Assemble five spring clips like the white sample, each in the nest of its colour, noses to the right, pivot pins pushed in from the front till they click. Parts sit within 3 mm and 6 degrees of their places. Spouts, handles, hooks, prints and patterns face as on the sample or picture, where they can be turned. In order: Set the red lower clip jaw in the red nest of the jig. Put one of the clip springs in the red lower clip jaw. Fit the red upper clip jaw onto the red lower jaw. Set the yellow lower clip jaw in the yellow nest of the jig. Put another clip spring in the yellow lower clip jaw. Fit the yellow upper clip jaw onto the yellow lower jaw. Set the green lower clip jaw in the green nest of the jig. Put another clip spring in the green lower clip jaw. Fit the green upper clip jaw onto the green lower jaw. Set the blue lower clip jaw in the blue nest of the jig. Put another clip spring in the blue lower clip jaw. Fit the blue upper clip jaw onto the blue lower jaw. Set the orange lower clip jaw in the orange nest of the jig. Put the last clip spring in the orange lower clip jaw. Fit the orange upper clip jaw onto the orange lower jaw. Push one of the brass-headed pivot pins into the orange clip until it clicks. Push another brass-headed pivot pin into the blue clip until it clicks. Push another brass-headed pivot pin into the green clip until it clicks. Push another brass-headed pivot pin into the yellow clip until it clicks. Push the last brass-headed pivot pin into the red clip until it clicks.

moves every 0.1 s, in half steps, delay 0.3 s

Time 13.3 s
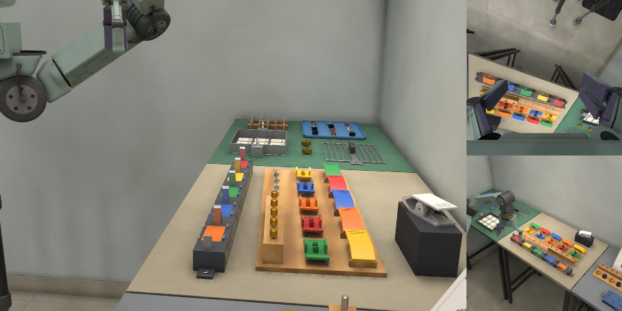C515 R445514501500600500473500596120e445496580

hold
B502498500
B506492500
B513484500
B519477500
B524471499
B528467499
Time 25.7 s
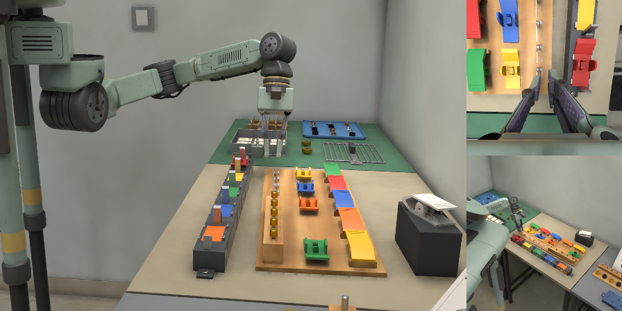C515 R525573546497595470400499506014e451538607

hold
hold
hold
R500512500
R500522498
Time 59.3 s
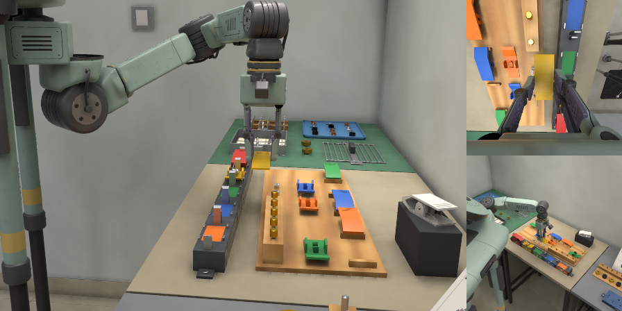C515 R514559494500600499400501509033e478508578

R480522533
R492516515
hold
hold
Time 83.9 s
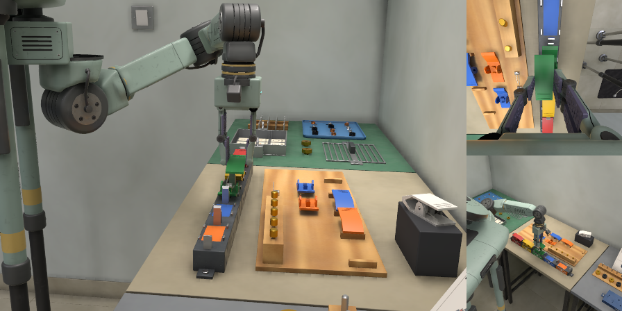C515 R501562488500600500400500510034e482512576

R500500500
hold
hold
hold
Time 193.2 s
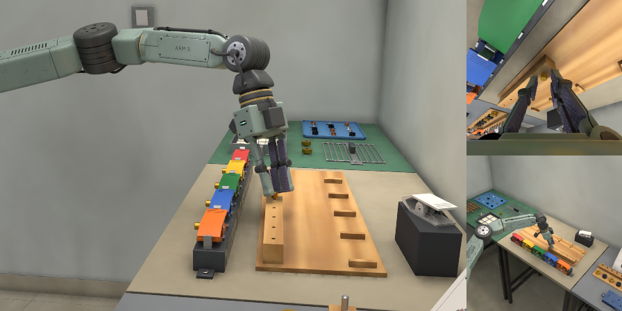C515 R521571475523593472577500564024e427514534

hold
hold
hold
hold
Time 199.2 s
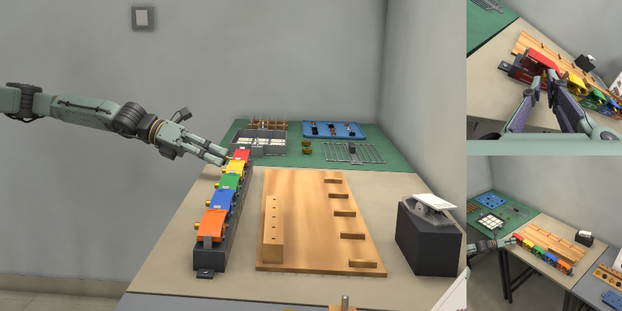C515 R492576540591529469490443419011e355553597

R518506496e518504496
Re514506496
R514506498
hold
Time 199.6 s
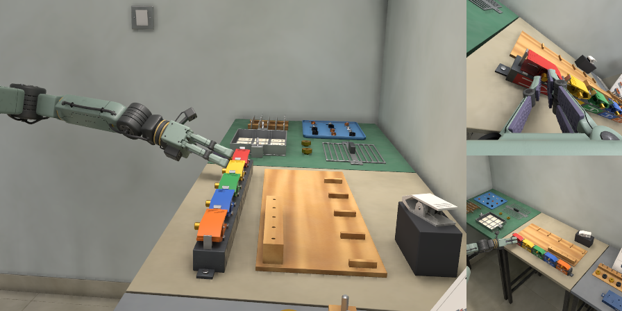C515 R495576539591529469490443419011e358553596

R512508498500500502500
hold
hold
R508504499
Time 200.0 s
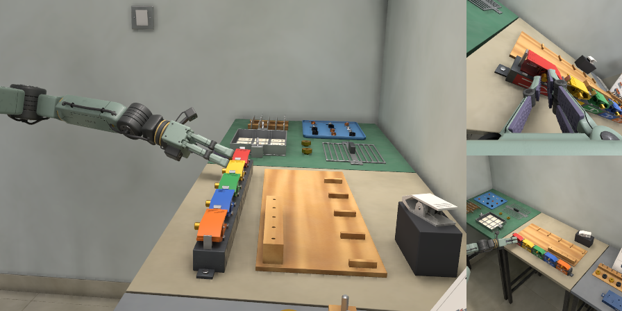C515 R496576539591528469490442419011e358554596

R502502500
R498502500
R496502501
hold
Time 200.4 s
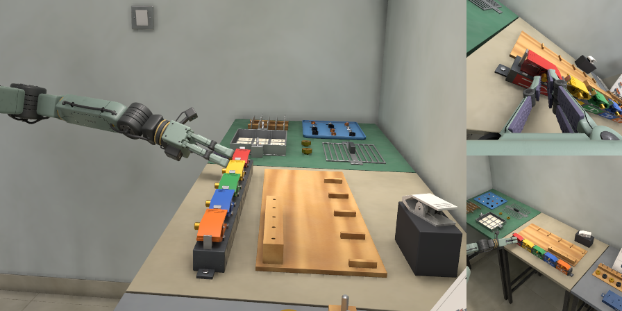C515 R496576539590529469490442419011e358553596

hold
hold
R498500500500500500513
hold
hold
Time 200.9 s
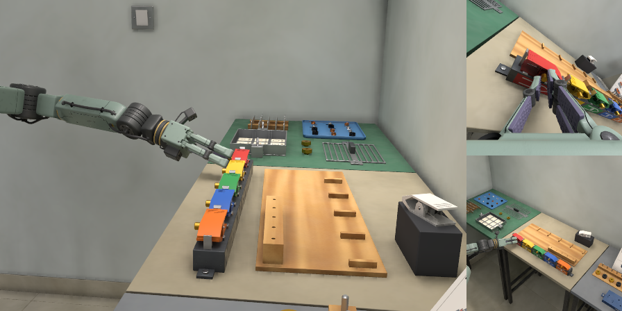C515 R495576539590529469490443419011e358553596

hold
hold
hold
hold
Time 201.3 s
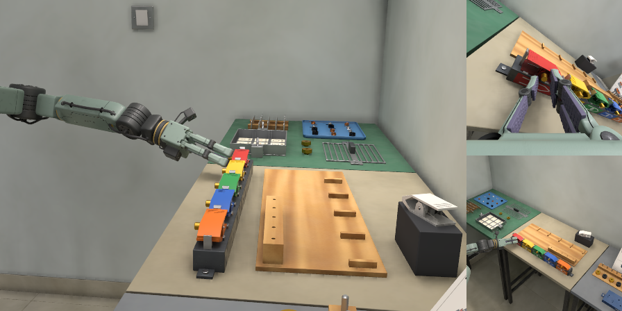C515 R495576539591529469490442419024e357553597

hold
R484496504
R467492508500500500536
R443486512
R424484508
R436488505
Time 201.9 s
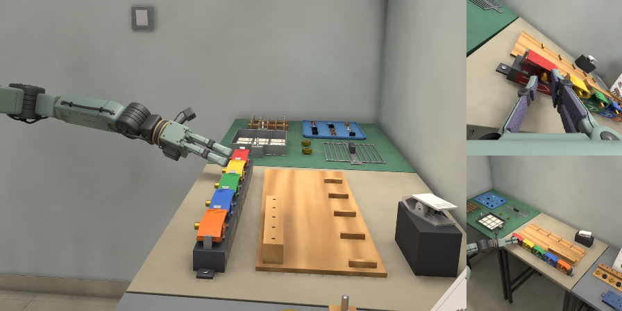C515 R493575540591529469490443419024e354552597

R458492502
R478496501
hold
hold
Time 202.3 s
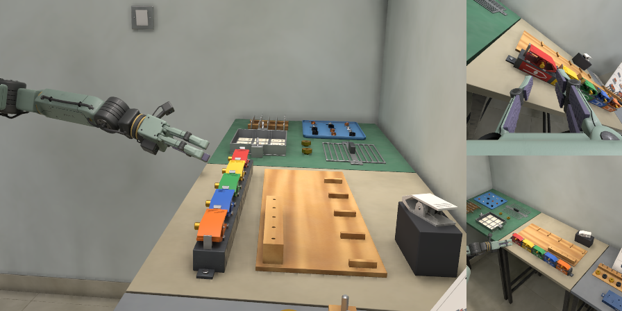C515 R479572542591529469490443419052e340549598

hold
hold
hold
hold
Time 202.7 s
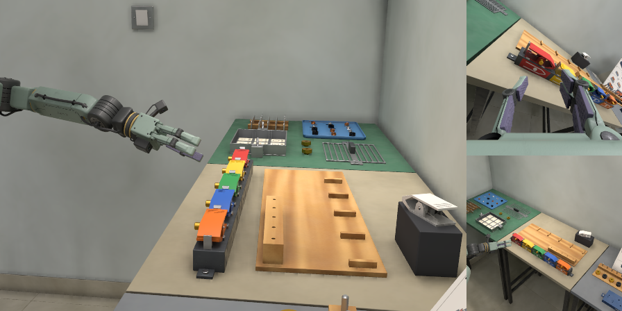C515 R477572542591529469490443419060e340548598

hold
hold
hold
hold
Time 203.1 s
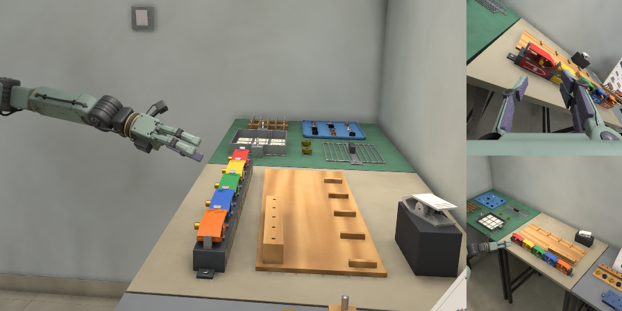C515 R477572542590529469490443419060e340548598

hold
hold
hold
hold
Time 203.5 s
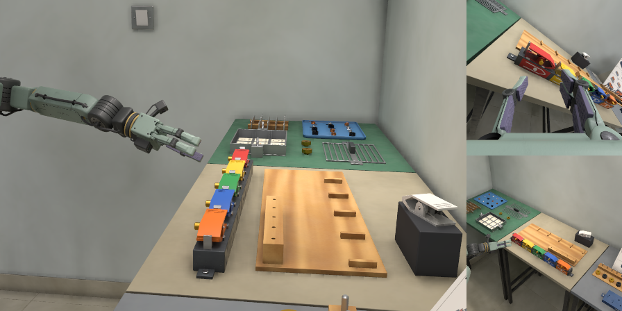C515 R477572542590529469490443419060e340548598

done
